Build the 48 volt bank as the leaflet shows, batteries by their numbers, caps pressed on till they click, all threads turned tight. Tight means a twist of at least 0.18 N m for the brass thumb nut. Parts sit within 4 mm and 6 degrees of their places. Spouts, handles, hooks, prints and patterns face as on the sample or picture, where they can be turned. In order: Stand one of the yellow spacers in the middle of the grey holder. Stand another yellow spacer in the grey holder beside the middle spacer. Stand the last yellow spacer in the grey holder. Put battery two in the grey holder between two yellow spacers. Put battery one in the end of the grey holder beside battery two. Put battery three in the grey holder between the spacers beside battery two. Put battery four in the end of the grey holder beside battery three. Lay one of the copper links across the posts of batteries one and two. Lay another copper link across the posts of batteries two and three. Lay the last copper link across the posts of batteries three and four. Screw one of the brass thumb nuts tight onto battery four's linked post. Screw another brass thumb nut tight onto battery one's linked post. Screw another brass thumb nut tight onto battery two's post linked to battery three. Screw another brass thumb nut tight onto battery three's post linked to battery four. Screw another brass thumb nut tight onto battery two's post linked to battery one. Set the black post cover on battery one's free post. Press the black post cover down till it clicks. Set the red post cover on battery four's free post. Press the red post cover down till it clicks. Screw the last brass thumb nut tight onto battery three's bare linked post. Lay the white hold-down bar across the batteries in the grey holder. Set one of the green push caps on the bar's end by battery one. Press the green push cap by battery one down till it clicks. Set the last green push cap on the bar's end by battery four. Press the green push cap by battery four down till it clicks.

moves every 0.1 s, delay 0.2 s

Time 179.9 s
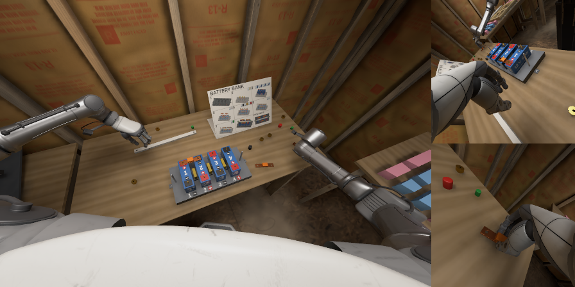C555 R629680369500600500576500565017t516534634i526567635m506567635r489544565e620609266 L407638346500600500400500506028t515472635i526427635m506428635r489457571e350565274 E505555

R466468485500490500500t501519494r500501497e514491488
R457475482500488500500t501519494e510495488
R450482480500487500500t501519494r500501499e505500489
R448485479499486500500t501519493r500501499e502502492
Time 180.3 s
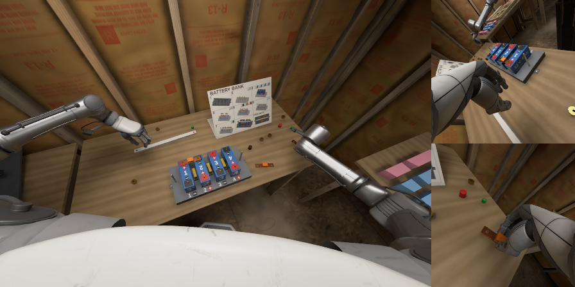C555 R616667364500600501568499574017t516534634i525567635m506567635r489545561e626605260 L407638346500600500400500506028t515472635i526427635m506428635r489457571e350565274 E505555

R448487479499486501500t501519493e500503494
R448488479499486501500t501519494e498503496
R448488479500486501500t501519494e496504499
R447487479500486501500t501519494e495505501 L501499498
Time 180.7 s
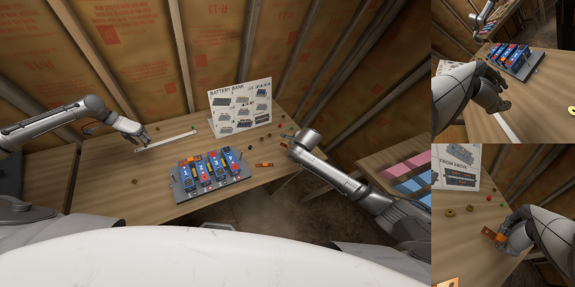C555 R598662357500600500554500584017t516534634i525567635m506567635r489546560e627606257 L407638346500600500400500506028t515472635i526427635m506428635r489457571e350565274 E505555

R448487479500487501500t501519494e494506504
R448487479499486500500t501519494e492506507
R447487479499486500500t501519494e489507509
R447487479500486501500t501519494e487508510
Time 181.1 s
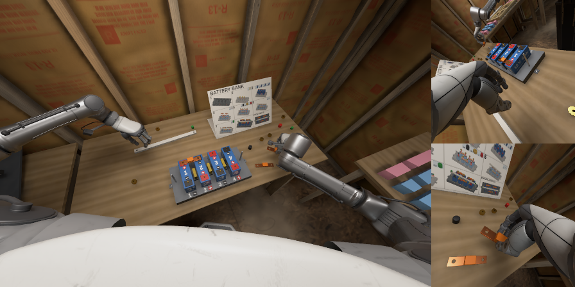C555 R576656349500600501537499593017t516534634i525567635m506567635r489546560e625608256 L407638346500600500400500506028t515472635i526427635m506428635r489457571e350565274 E505555

R448488479500486501500t501519494e486509512
R449488479499486501500t501519494e484510514
R448487479499487501500t501519494e481510516
R448487479500487500500t500519494e479509518
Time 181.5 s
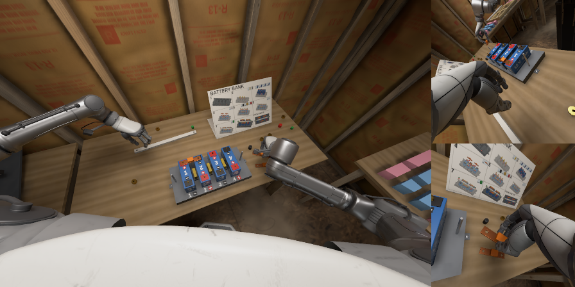C555 R554652340500600501518499598017t516534634i525567635m506567635r489546560e621611260 L407638346500600500400500506028t515472635i526427635m506428635r489457571e350565274 E505555

R449487479500486500500t500519494
R449487479499486501500t500519494
R449487479499487501500t500519494m500491497
R449487479500487500500t500519494e470508523
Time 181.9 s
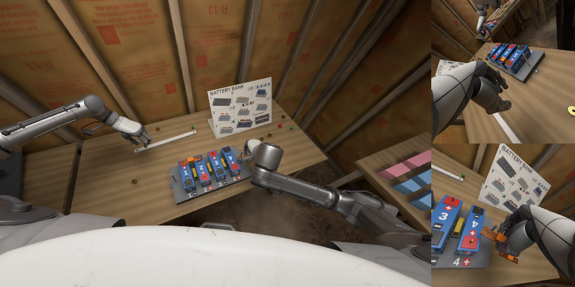C555 R533647332500600500498500600017t516534634i525567635m506567635r489546560e612616266 L407639346500600500400500506028t515472635i526427635m506428635r489457571e350565274 E505555

R450488479500486500500t500519494e468506524
R450489479499486501500t500519494e466506522
R450494479499487501500t500519494e465507518
R454501481500488501500t500519494e467506514
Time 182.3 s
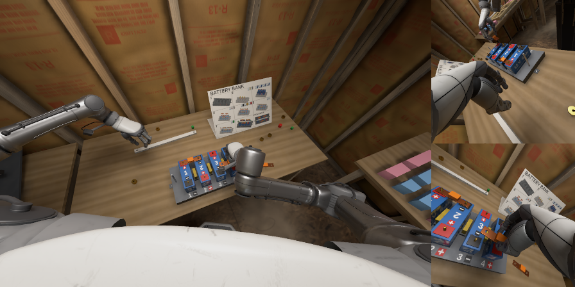C555 R511642324501600500479500598017t516534634i525567635m507567636r489546560e599620275 L407638346500600500400500506028t515472635i526427635m506428635r489457571e350565274 E505555

R467513486500491500500t500519494e479506504
R481521491t500519494e490506496
R493520495500499501500t500519494e499504493
R500515497t500519494e503503494
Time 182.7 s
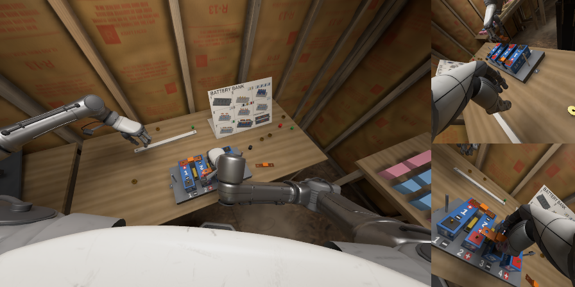C555 R494646317501600500465500594017t516534634i525567635m507567636r489546560e586623280 L407639346500600500400500506028t515472635i526427635m506428635r489457571e351565274 E505555

R502508499t500519494e503502497
Rt500519494
Rt500519494
Rt500519494
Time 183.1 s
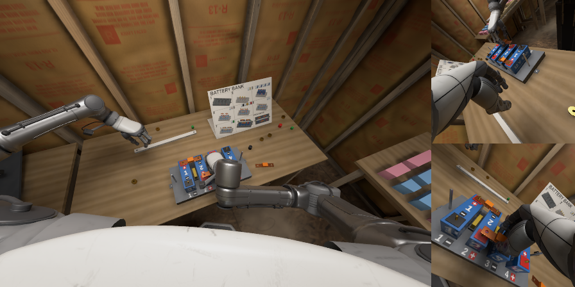C555 R493650316500600500465500594017t516534634i525567635m507567636r489546560e586624278 L407638346500600500400500506028t515472635i526427635m506428635r489457571e350565274 E505555

Rt500519494
Rt499519494
Rt499519494
Rt499519494
Rt499519494
Rt499519494
Rt499519494
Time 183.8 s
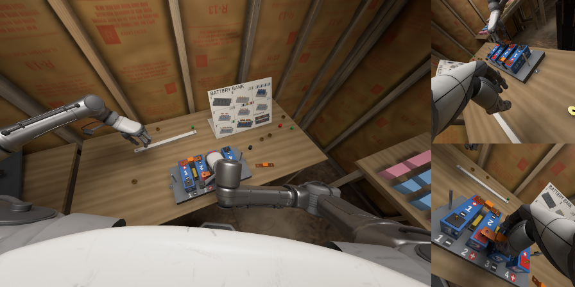C555 R493650316500600500465500594017t516534634i525567635m507567636r489546560e586624278 L407638346500600500400500506028t515472635i526427635m506428635r489457571e350565274 E505555

Rt499519494m500490496
Rt499519494
R502498499t499519494
Rt499519494
Rt499519494
Rt499519494
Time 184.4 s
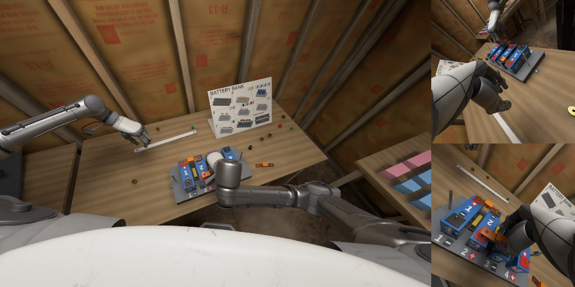C555 R493650317500600500465500594017t516534634i525567635m507567636r489546560e587624278 L407638346500600500400500506028t515472635i526427635m506428635r489457571e350565274 E505555

Rt499519494
R500500498500499500500t499519494
R500502498500498500500t499519494
R501503498500498500500t499519494
R501504499t499519494
R501506499t499519494
R501508499t499519494
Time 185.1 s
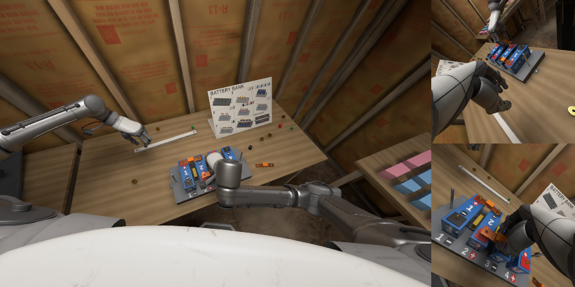C555 R493651316500600500463500593017t516534634i525567635m507567636r489546560e587624278 L407638346500600500400500506028t515472635i526427635m506428635r489457571e350565274 E505555

R501509498t499519494
R501510498t499519494m499490496
R501508499t499519494
R501504499t499519494
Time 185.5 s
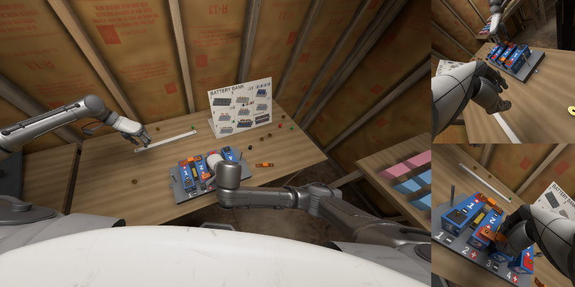C555 R493655316500600500463500593017t516534634i525567635m507567636r489546560e588625276 L407638346500600500400500506028t515472635i526427635m506428635r489457571e350565274 E505555

Rt499519494
Rt499519494
Rt499519494
Rt499510497i500496499m499495498
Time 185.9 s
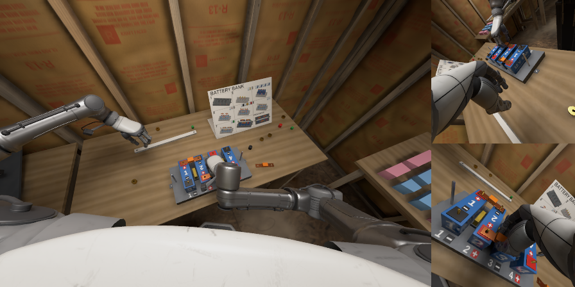C555 R493656316500600500463500593017t516534634i525567635m507567635r489546560e588625276 L407638346500600500400500506028t515472635i526427635m506428635r489457571e350565274 E505555

Rt500501500i500499500m500499500
Rt500499500i500501500m500501500
hold
Rt500500499i500501500m500501500
Rt500499500i500502500m500501500
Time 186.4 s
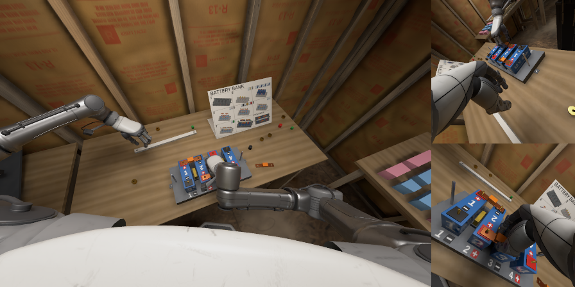C555 R493656316500600500463500593020t515532634i526568635m507568636r489546560e588625276 L407638346500600500400500506028t515472635i526427635m506428635r489457571e350565274 E505555

Rt500497500i500504500m500504500
Ri500503500
Rm500503500r500499503
Rr500498506
